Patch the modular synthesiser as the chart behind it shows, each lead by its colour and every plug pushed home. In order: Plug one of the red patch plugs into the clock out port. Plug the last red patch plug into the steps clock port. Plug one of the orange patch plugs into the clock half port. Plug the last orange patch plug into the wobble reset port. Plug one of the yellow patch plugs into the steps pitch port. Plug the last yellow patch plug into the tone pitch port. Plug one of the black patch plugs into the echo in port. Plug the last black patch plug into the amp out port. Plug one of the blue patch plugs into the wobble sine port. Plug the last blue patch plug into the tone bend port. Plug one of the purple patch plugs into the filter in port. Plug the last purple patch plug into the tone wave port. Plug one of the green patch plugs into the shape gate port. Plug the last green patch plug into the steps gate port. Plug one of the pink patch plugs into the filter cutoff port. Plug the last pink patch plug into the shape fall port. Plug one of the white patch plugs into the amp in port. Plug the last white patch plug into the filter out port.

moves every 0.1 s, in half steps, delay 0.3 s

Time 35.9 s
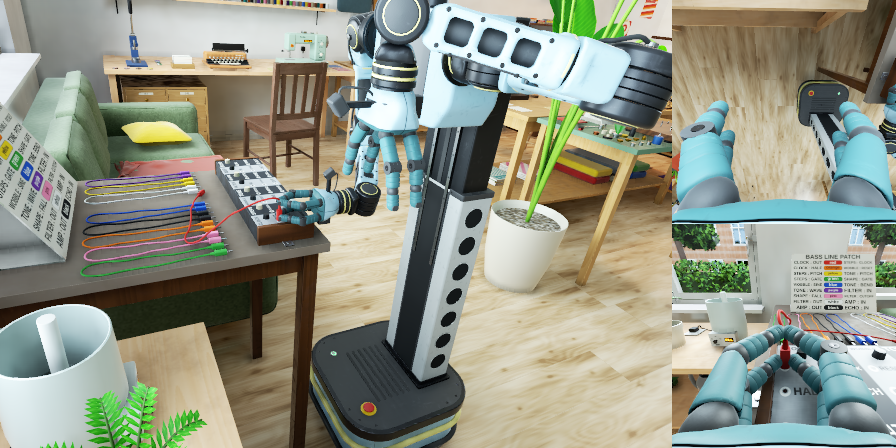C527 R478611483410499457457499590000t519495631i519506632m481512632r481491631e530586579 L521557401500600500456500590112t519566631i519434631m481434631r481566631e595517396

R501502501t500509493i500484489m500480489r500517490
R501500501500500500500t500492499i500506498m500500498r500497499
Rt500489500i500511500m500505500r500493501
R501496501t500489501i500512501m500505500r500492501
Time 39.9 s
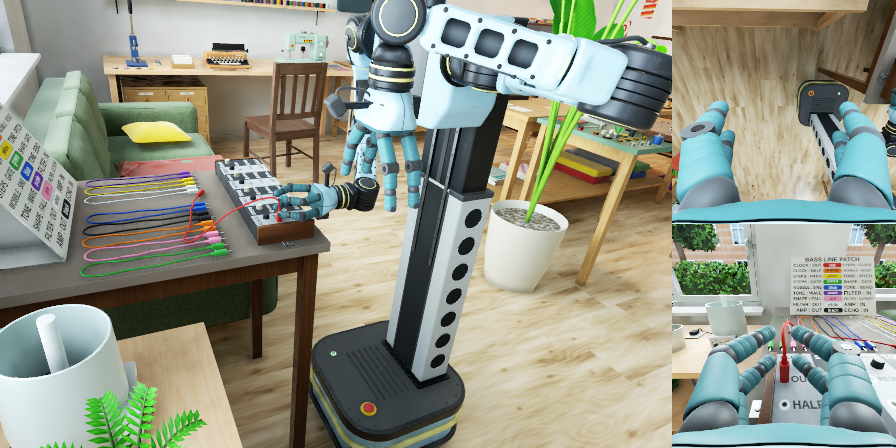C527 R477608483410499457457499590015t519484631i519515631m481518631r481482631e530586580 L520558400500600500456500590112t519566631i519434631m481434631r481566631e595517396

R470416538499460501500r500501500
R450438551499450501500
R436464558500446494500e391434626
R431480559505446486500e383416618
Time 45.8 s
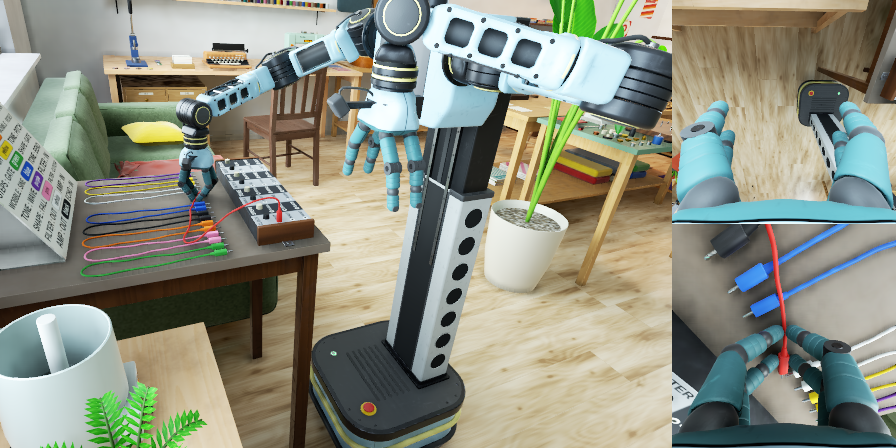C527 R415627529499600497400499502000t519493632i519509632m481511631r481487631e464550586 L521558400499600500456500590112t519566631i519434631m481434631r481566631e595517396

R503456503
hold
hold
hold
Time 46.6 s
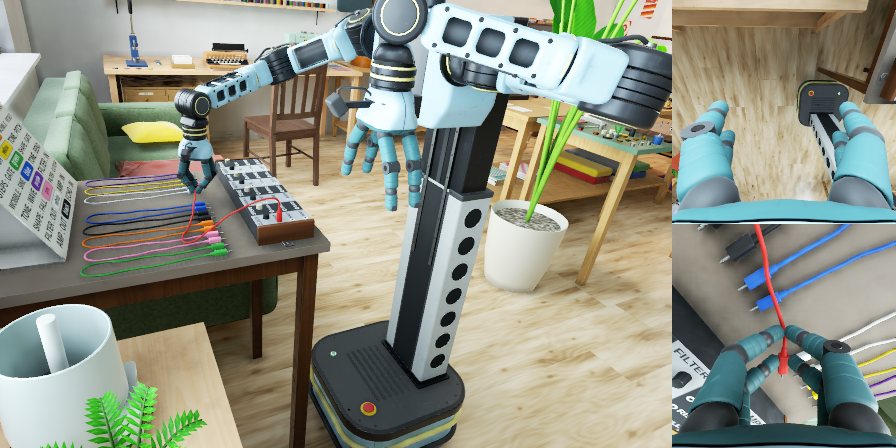C527 R415621529500600498400500502000t519493631i519508632m481510631r481488630e463547588 L520557400500600500456500590112t519566631i519434631m481434631r481566631e595517396

hold
R502498504
hold
hold
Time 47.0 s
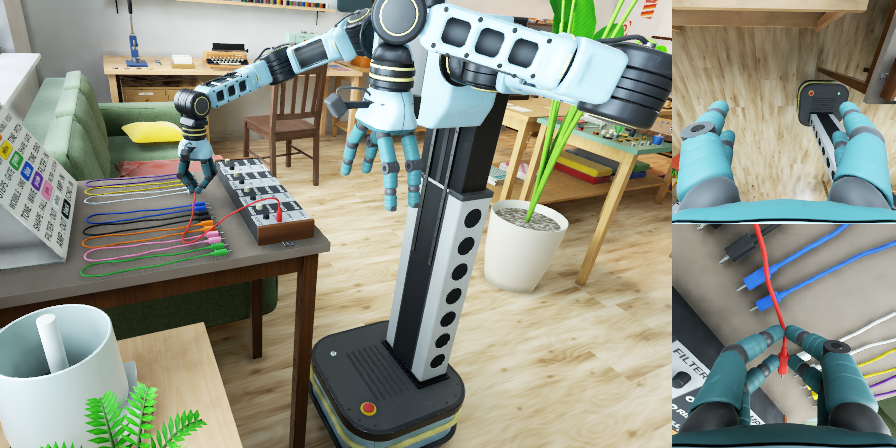C527 R415621529500600498400500502000t519493631i519508632m481510631r481488630e463547588 L520557400500600500456500590112t519566631i519434631m481434631r481566631e595517396

hold
R501476501
R501450501497502497500
R500416503481514494500
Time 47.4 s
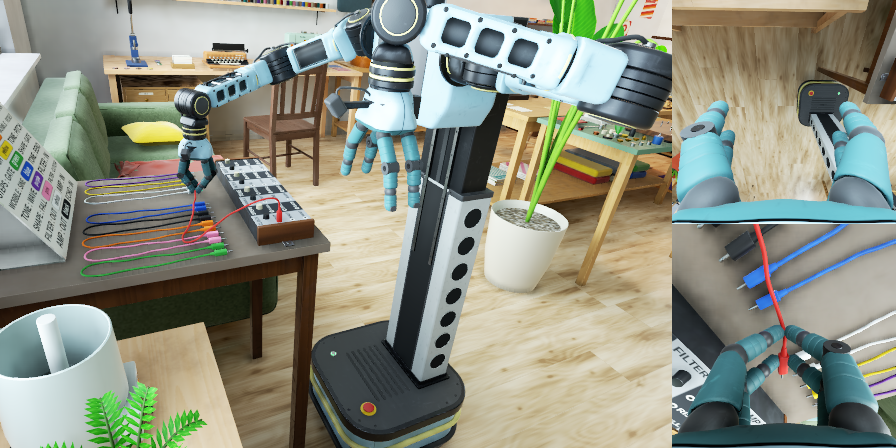C527 R415621529500600498400500502000t519493631i519508632m481510631r481488630e463547588 L520558400500600500456500590112t519566631i519434631m481434631r481566631e595517396

R502400504464528486500
R506396503448538482500
R514404499440540480500
R524416495436538481500
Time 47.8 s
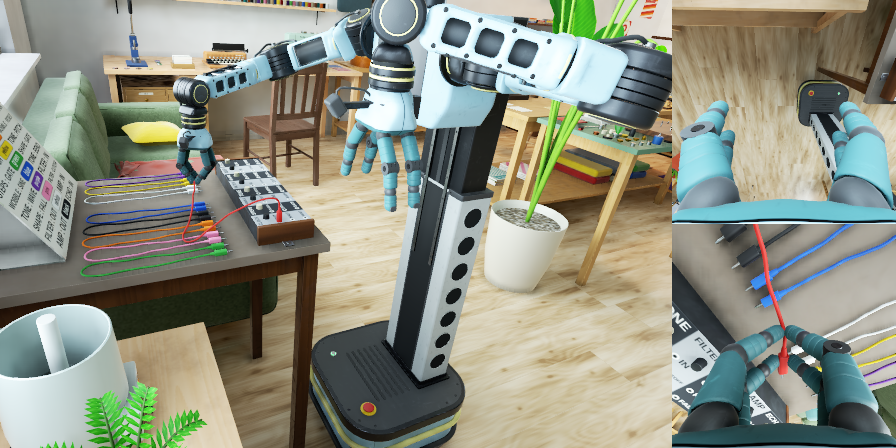C527 R415612529501600493400502506000t519493631i519508632m481510631r481488630e463545590 L520558400500600500456500590112t519566631i519434631m481434631r481566631e595517396

R532426492434536485500
R539438487433534493500
R546446483433532498500
R556456478434530507500
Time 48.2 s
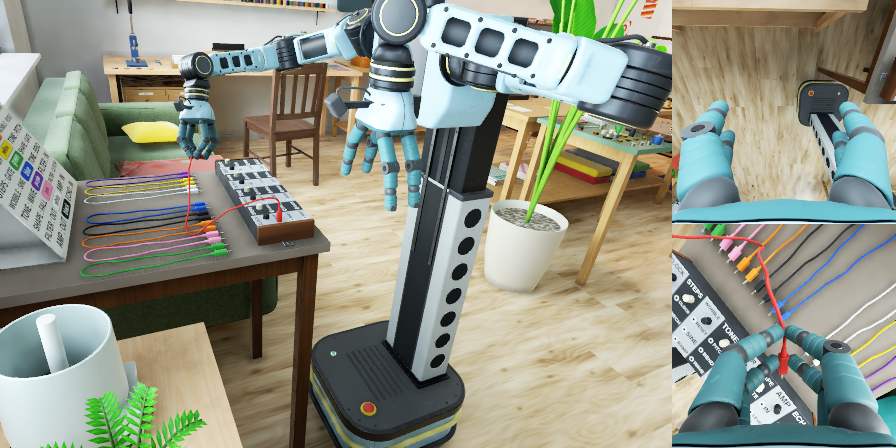C527 R418596528506591459405517524000t519493631i519508632m481510631r481488630e467541603 L520558401500600500456500590112t519566631i519434631m481434631r481566631e595517396

R563466476435530514500
R568474473437530524500
R568478471443532529500
R560486474456530530500
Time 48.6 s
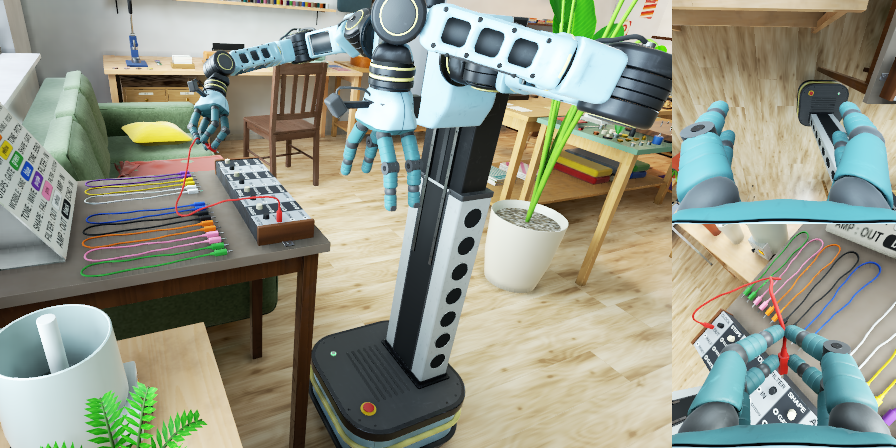C527 R425587524496570429410528533000t519493631i519508632m481510631r481488630e477536617 L520557401500600500456500590112t519566631i519434631m481434631r481566631e595517396

R547496478474526525500i500468479
R538506486484522520500
R532506489488518519500
R535504492485522522500
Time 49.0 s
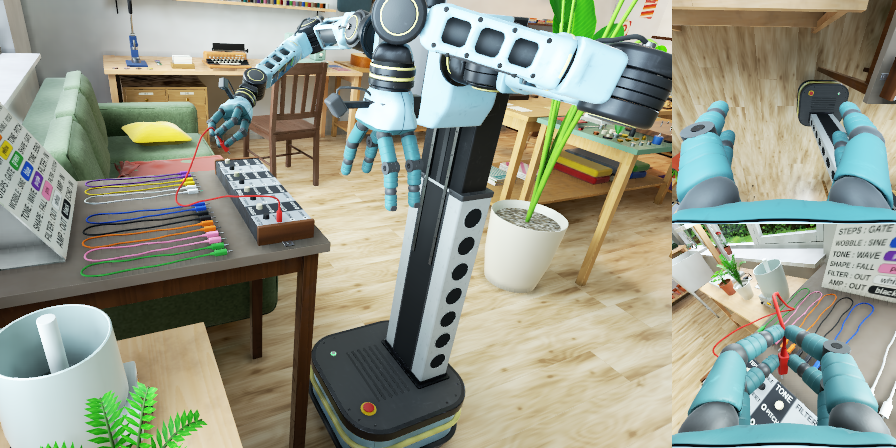C527 R435582519474542413411525539000t519493632i519508632m481510631r481488630e486527625 L520557401500600500456500590112t519566631i519434631m481434631r481566631e595517396

R548502484483530530500e612634497
R564502472480538539500e656670473
R571502465480540542500e692678438
R575502460480538542500e725662396
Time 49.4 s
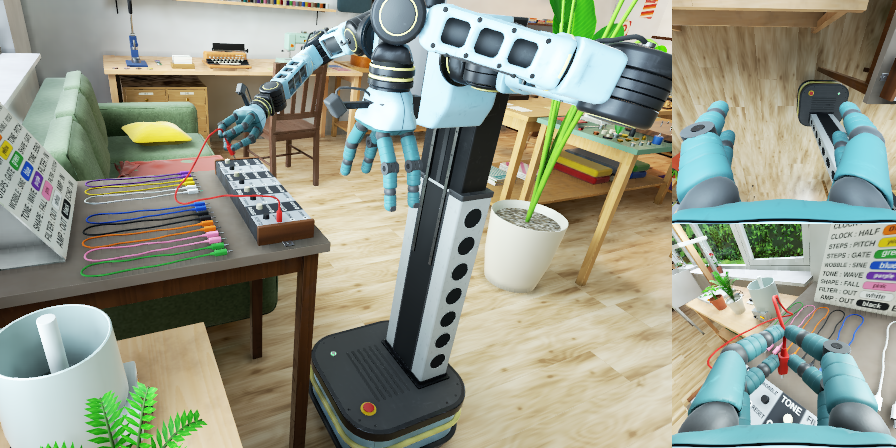C527 R441583516459532414414518548000t519493632i519508631m481510631r481488630e492536627 L520558400500600500456500590112t519566631i519434631m481434631r481566631e595517396

R573508456484536535500e740624357
R573514453491538524500e689576370
R576518448495540517500e624538396
R583522443498542511500
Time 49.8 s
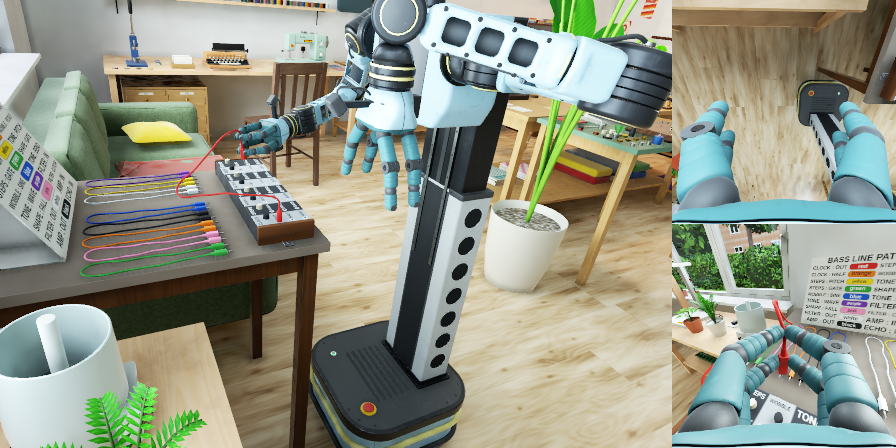C527 R452583511436510424424505565000t519493632i519508631m481510631r481488630e521563620 L520557401500600500456500590112t519566631i519434631m481434631r481566631e595517396

R581536445496542507500
R569566452499538504500
R551586466499530501500
R529588481501518501500
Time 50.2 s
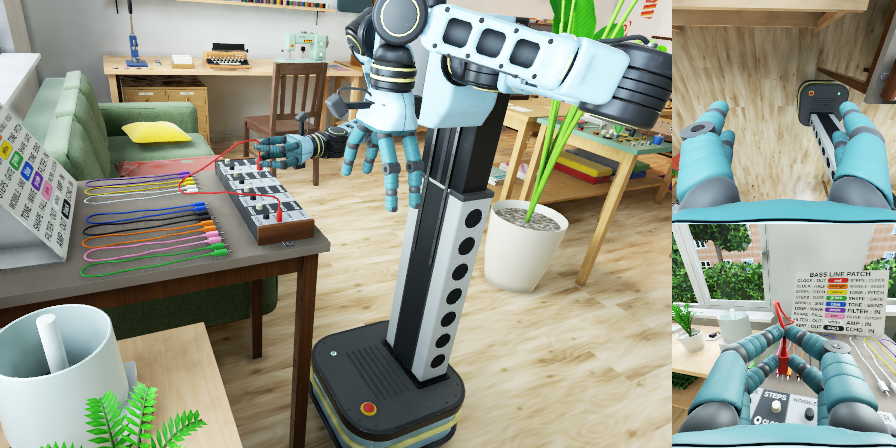C527 R464587502419501441441500581000t519493631i519508631m481510631r481488630e547574601 L520558400500600500456500590112t519566631i519434631m481434631r481566631e595517396

R512570492500508500500
R503542500
R500520503
hold
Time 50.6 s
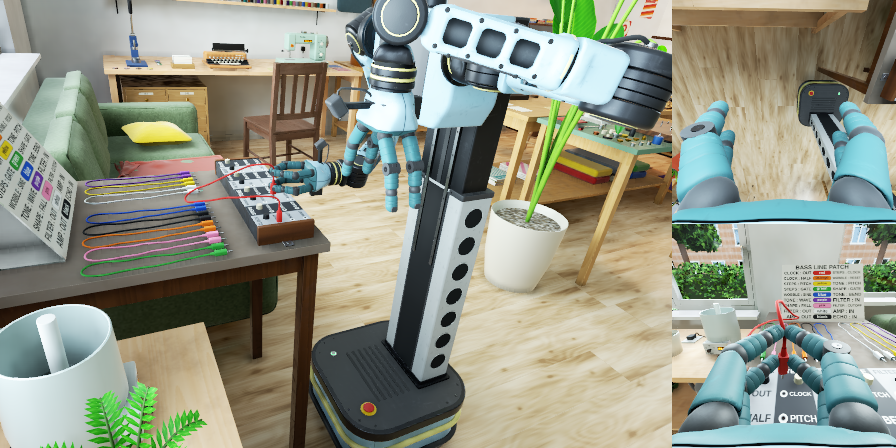C527 R472600497410500456456500590000t519493631i519508631m481510631r481488630e550578589 L520558400500600500456500590112t519566631i519434631m481434631r481566631e595517396

hold
hold
hold
hold
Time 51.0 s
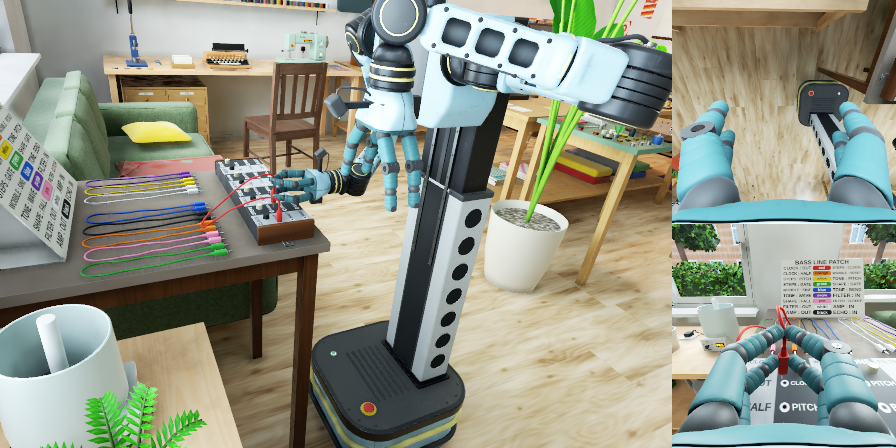C527 R472604496410500456456500590000t519493631i519508631m481510631r481488630e548579588 L520558400500600500456500590112t519566631i519434631m481434631r481566631e595517396

hold
R500500503
hold
hold
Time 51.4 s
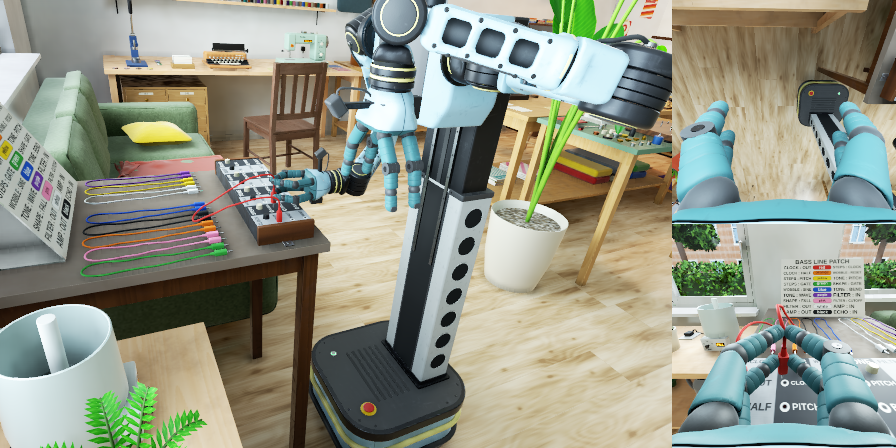C527 R472604496410500456456500590000t519493631i519508631m481510631r481488630e548579588 L520558400500600500456500590112t519566631i519434631m481434631r481566631e595517396

R500500503
hold
hold
hold
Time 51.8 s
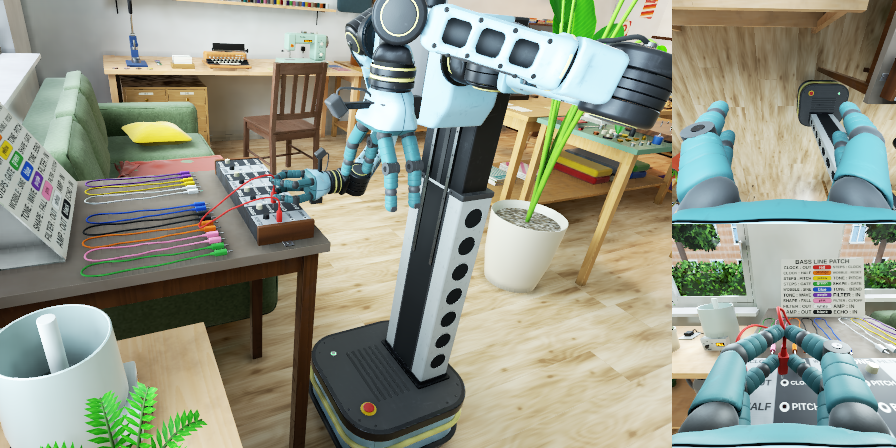C527 R472604496410500456456500590000t519493631i519508631m481510631r481488630e548579588 L520558400500600500456500590112t519566631i519434631m481434631r481566631e595517396

hold
R500502503506500503500
R499508504509500505500
R499512504509500505500
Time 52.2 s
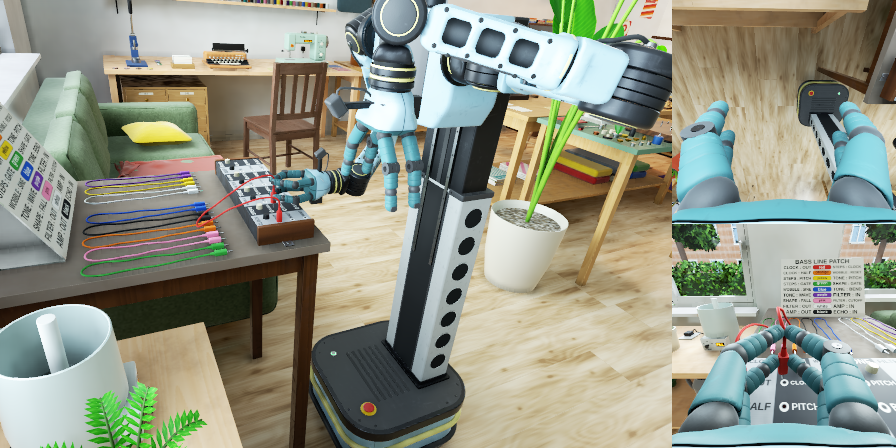C527 R472604497410500456456500590000t519493631i519508631m481510631r481488630e548579588 L520558400500600500456500590112t519566631i519434631m481434631r481566631e595517396

R500514503
R500514503
R501514501
R501514501
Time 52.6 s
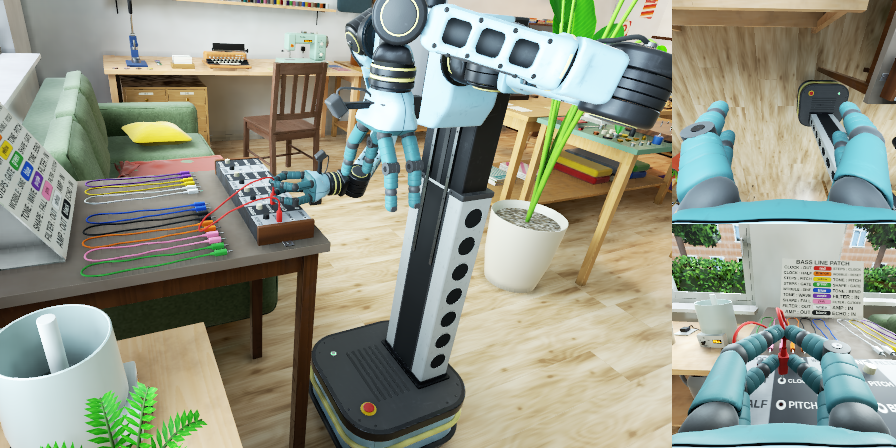C527 R472606497410500456456495590000t519493631i519508631m481510631r481488630e547579588 L520558400500600500456500590112t519566631i519434631m481434631r481566631e595517396

R501510501
hold
R500504503
R500504503
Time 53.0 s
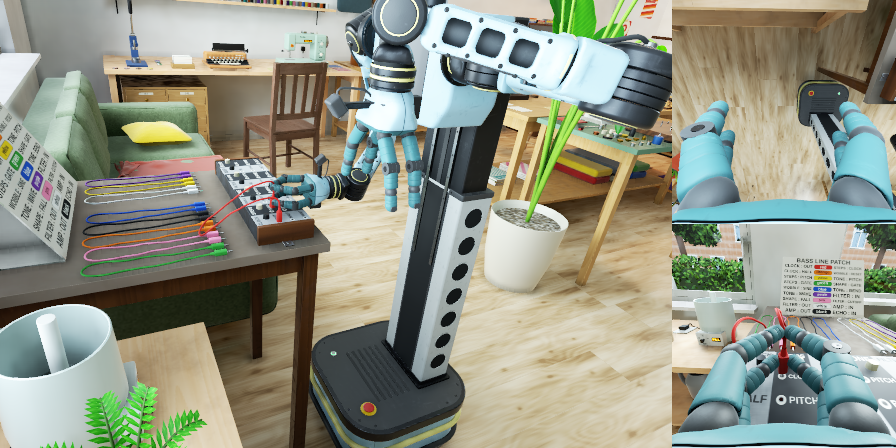C527 R472608497410499456456495590000t519493631i519508631m481510631r481488630e546580588 L520558400500600500456500590112t519566631i519434631m481434631r481566631e595517396

hold
hold
R497504500t500520489i500471482m500473485r500527485
R494506500t500516492i500477487m500479489r500521490
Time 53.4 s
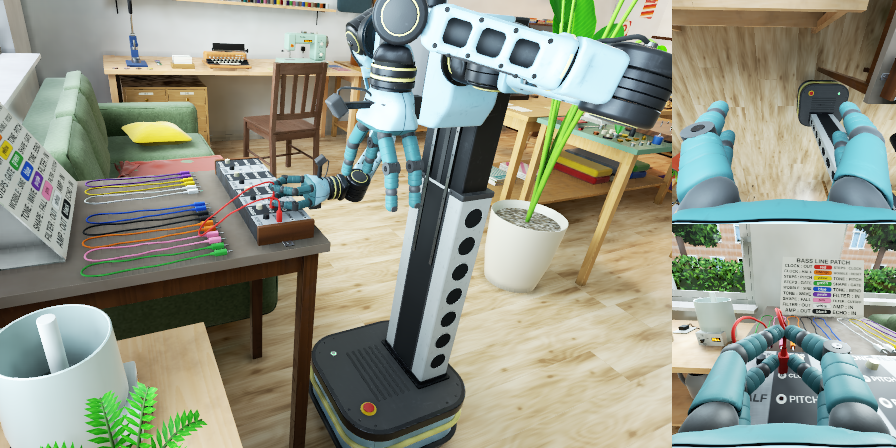C527 R472608497410499456456495590000t519493631i519508631m481510631r481488630e546580587 L520558400500600500456500590112t519566631i519434631m481434631r481566631e595517396

Rt500513494i500481491m500484493r500516493
R496504502t500511496i500484493m500487495r500513495
Rt500509496i500487494m500489496r500511496
R499504501t500508497i500488495m500491497r500509497
Rt500507497i500489496m500492497r500508497
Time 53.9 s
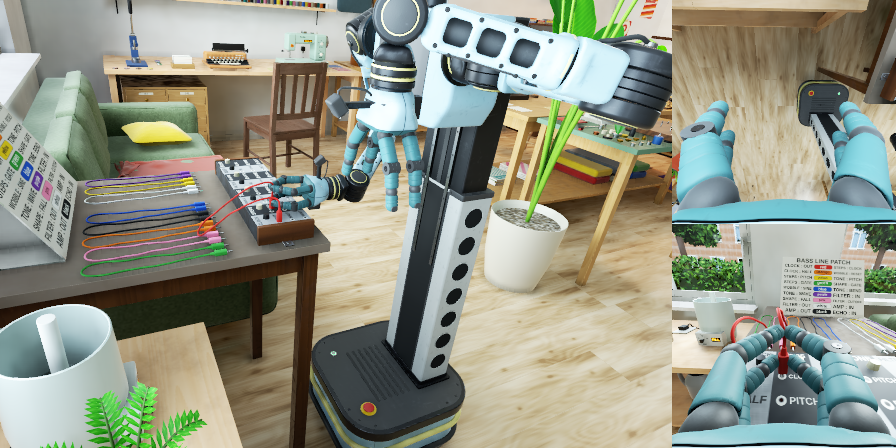C527 R471608496410499456456495590000t519493632i519508632m481510631r481488631e546580587 L521558400500600500456500590112t519566631i519434631m481434631r481566631e595517396

Ri500490496m500493497r500507497
Rt500514493i500480490m500482492r500518492
Rt500524486i500466477m500468480r500533480
Rt500532477i500455461m500457465r500543466
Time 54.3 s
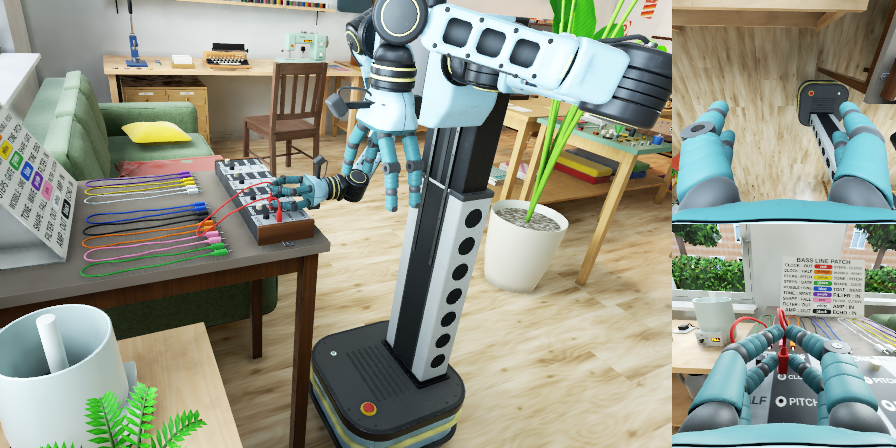C527 R471608496410499456456495590000t519493632i519509632m481511631r481487631e546580587 L520558400500600500456500590112t519566631i519434631m481434631r481566631e595517396

R500506503t500532476r500543465
R500510503i500456461
R500514503t499529478i500459463
R499518501
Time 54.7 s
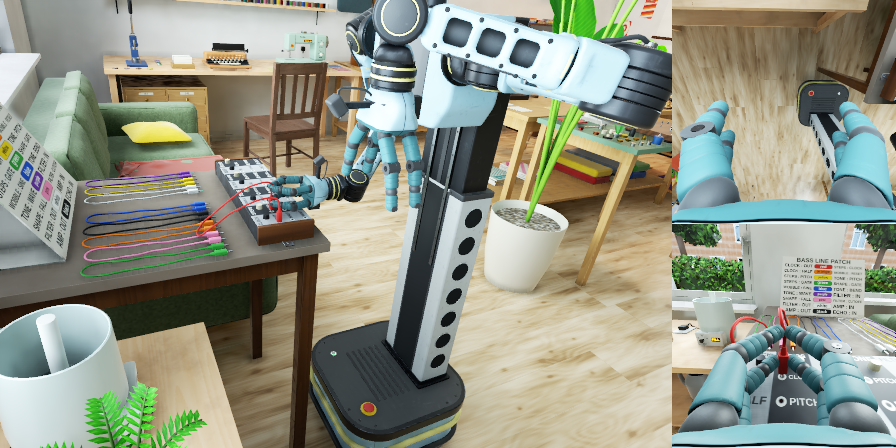C527 R471608496410499456456495590000t519493632i519508632m481510631r481488631e546580587 L520558400500600500456500590112t519566631i519434631m481434631r481566631e595517396

R499522501
R500522503
hold
hold
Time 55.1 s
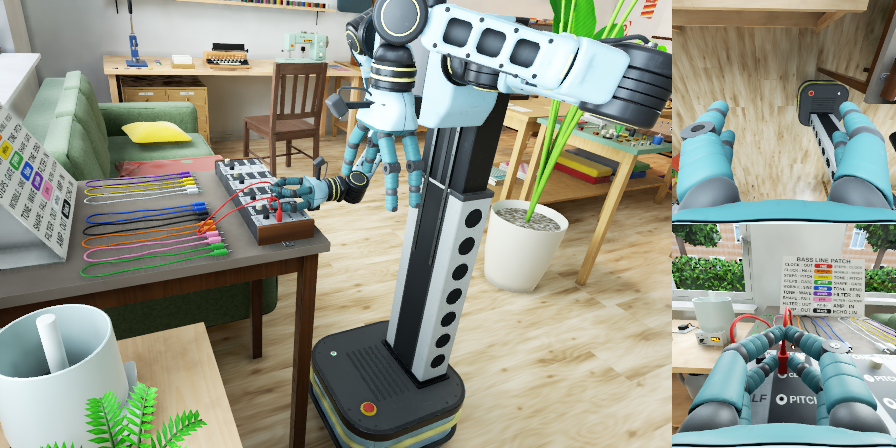C527 R471609496410499456456495590000t519496630i519505631m481509631r481488631e545581587 L521558400500600500456500590112t519566631i519434631m481434631r481566631e595517396

hold
hold
Rt499526482i500462468m500462470r500540470
R500508503t499512492i500478485m500477486r500525486
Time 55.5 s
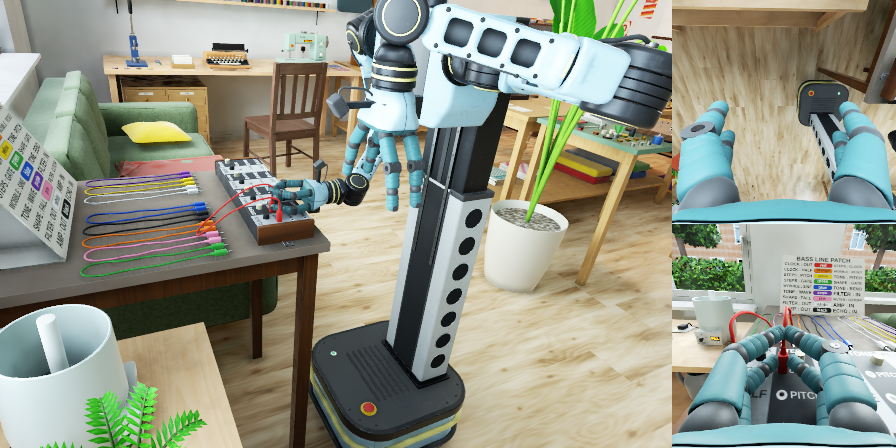C527 R471611496410499456456495590000t519496630i519505631m481509631r481488631e544581586 L521557400500600500456500590112t519566631i519434631m481434631r481566631e595517396

R500506503t499495499i500502498m500498498r500504498
R502504504t500488501i500511500m500507500r500496500
Rt500488501i500512501m500508500r500495500
R506496505t500490501i500510501m500507501r500496500
R512474508497496500500t500497500i500504500m500503500
R517452514494488497500t500501500r500499500
R513434515488470495500i500499500m500499500r500501500
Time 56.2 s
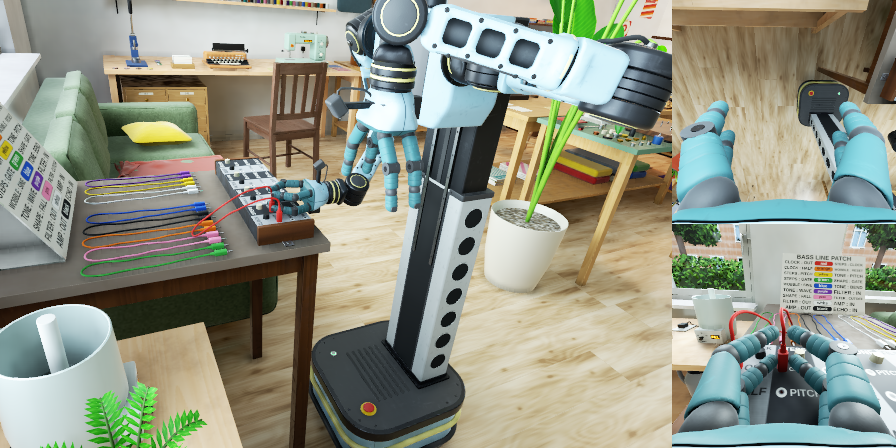C527 R471611497410500456456495590012t519485631i519513631m481514631r481484631e545581587 L520558400500600500456500590112t519566631i519434631m481434631r481566631e595517396

R502426515486452492500
R491426513490436493500
R481432509498430496500
R468442503513430498500
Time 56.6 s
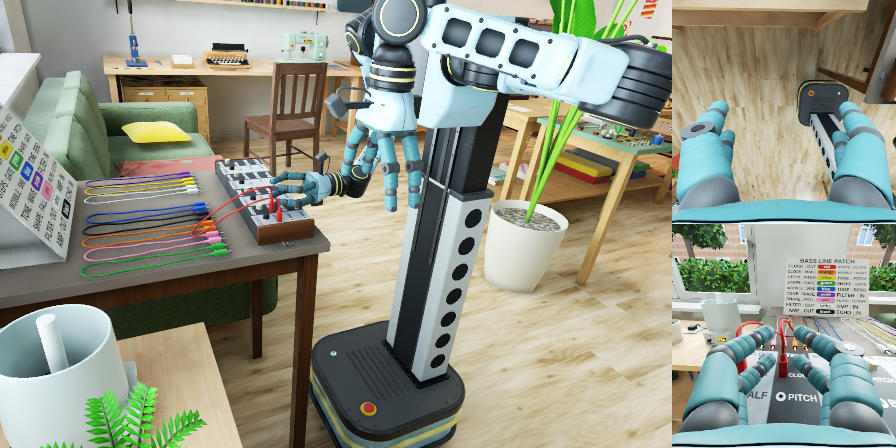C527 R474605498413500450450498587018t519483631i519517631m481517631r481482631e546578592 L520558400500600500456500590112t519566631i519434631m481434631r481566631e595517396

R459452494524434501500
R453462489531442502500e500510489
R454472490537450501500
R452484490545458498500t500503499i500496499m500496499r500504499
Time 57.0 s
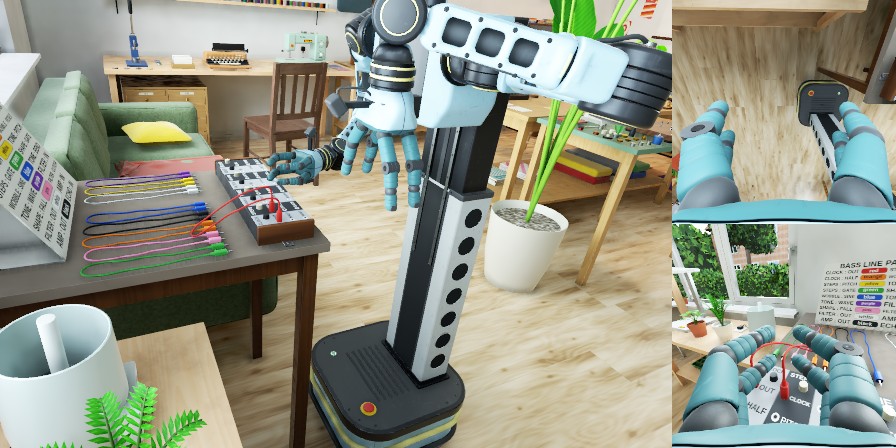C527 R471594499438502422422502562017t519483631i519517631m481517631r481483631e532572610 L520557401500600500456500590112t519566631i519434631m481434631r481566631e595517396

R443492491555468491500t500509497i500487495m500487495r500513495
R430498487562482481500t500504499i500494498m500494498r500506498
R423500486564498472500t500508497i500487495m500487495r500513495
R420502486562516465500t500496502i500506503m500506503r500494503
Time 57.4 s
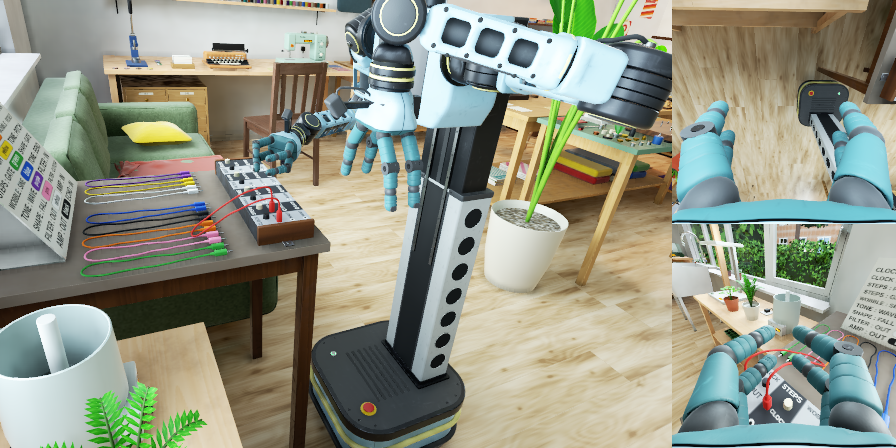C527 R464589496465518408406492534016t519484631i519516631m481516631r481484631e531575606 L520558400500600500456500590112t519566631i519434631m481434631r481566631e595517396

R423504486558532461500
R429512486555544458500m500508503r500492503
R433518487551552457500
R440526488548554457500
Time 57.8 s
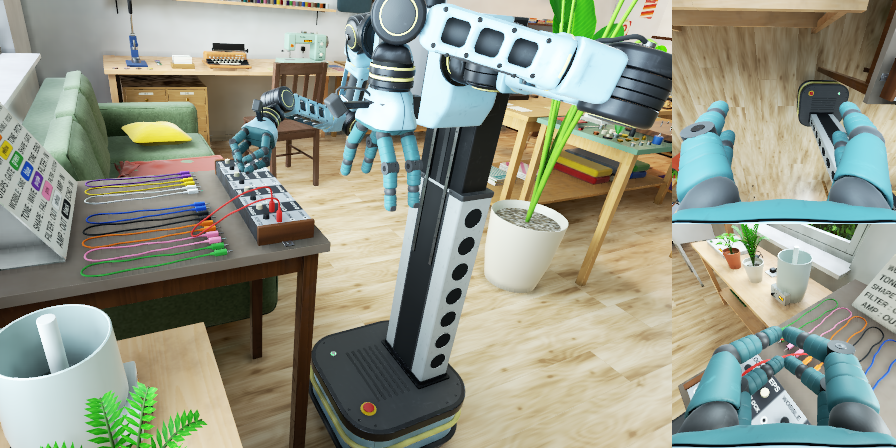C527 R452589493475553419404494526000t519491629i519506628m481507628r481493628e514582593 L520558400500600500456500590112t519566631i519434631m481434631r481566631e595517396

R449534491547556459500
R457542493547556459500
R466546496548556460500
R472548498548556460500
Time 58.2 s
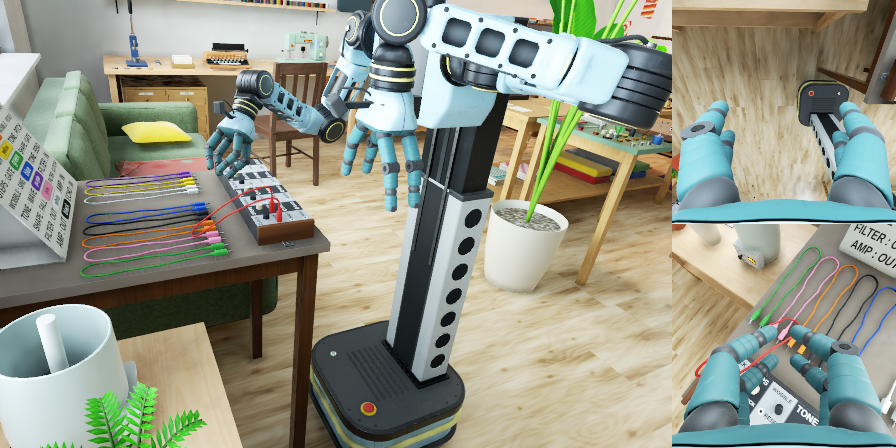C527 R440593491474580446414506551013t519485631i519514631m481515631r481485631e498583574 L520558400500600500456500590112t519566631i519434631m481434631r481566631e595517396

R476548499547554459500
R479550499540546466500
R483552501527530476500
R487544502514516488500
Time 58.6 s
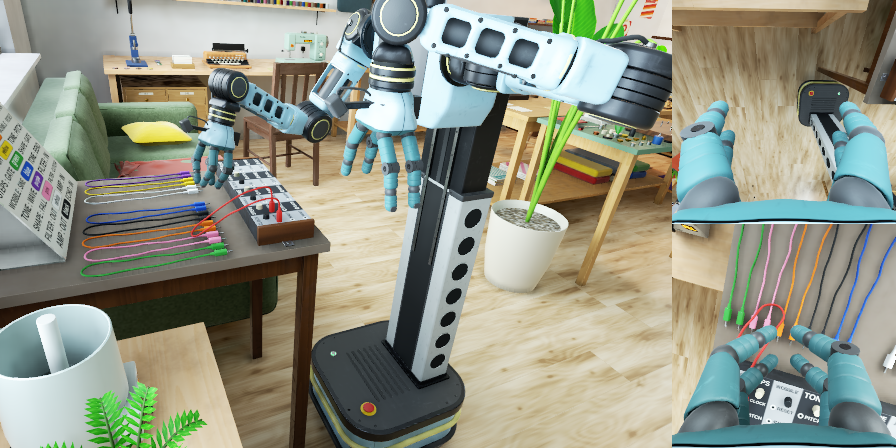C527 R433601490483596478437507577013t519485631i519515631m481515631r481485631e488578557 L520558400500600500456500590112t519566631i519434631m481434631r481566631e595517396

R493528504
hold
hold
hold
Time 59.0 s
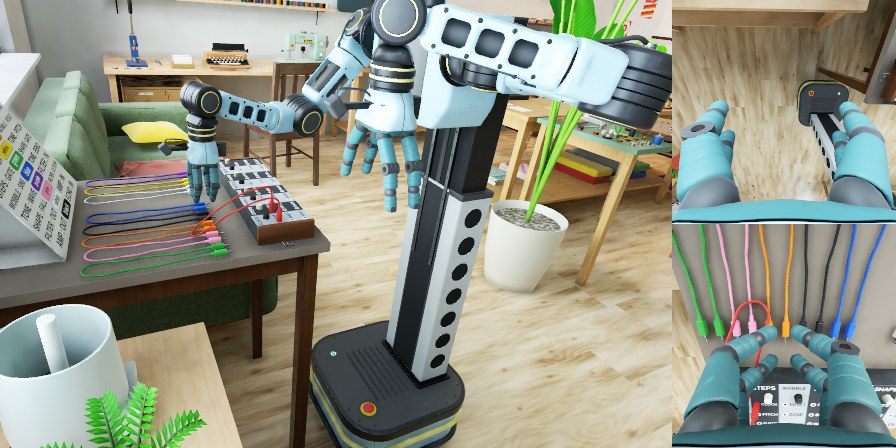C527 R430610490497600499455500589013t519485631i519515631m481515631r481485631e483571546 L520558400500600500456500590112t519566631i519434631m481434631r481566631e595517396

hold
R496514499
R490530496
R484544494
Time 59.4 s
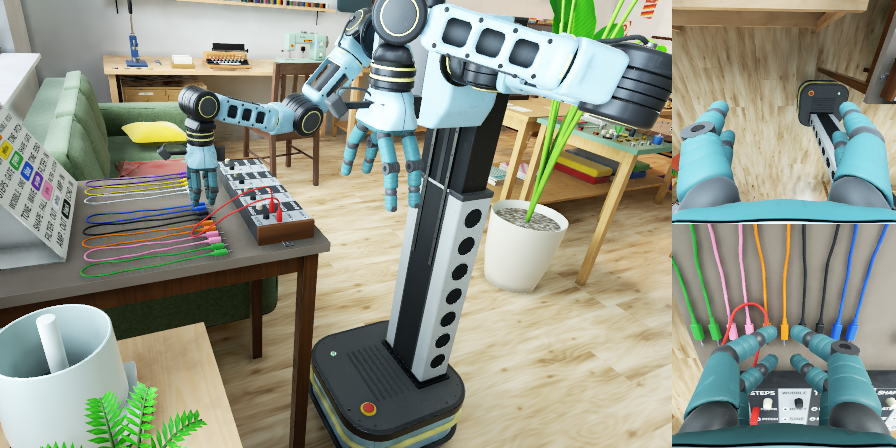C527 R429611491498600499456500590013t519485631i519515631m481515631r481485631e483571546 L520558400500600500456500590112t519566631i519434631m481434631r481566631e595517396

R484548491500498500500
R492544488
R501536484
R511524480
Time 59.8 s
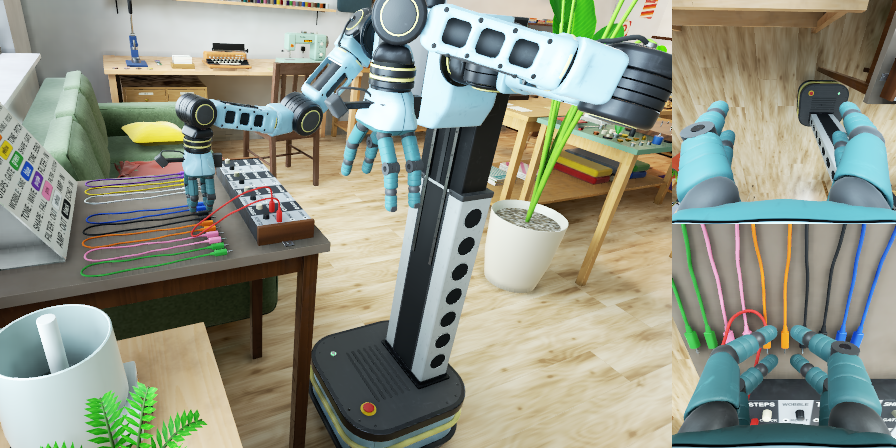C527 R427616490498600499456500590013t519485631i519515631m481515631r481485631e482570545 L520558400500600500456500590112t519566631i519434631m481434631r481566631e595517396

R516514474
R517506470
R517502470
hold
